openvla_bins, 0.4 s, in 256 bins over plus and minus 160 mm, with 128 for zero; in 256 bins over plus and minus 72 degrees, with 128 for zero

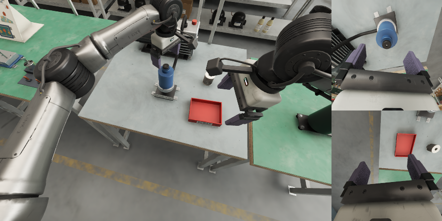R 165 -20 361, -24 40 89, -3 -91 40, 94. L 1 -211 553, 0 47 88, -68 65 -35, 94. Camera 620, 0 -47 -88

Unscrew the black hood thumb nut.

128 128 128 128 128 128 255 128 133 137 128 132 137 146
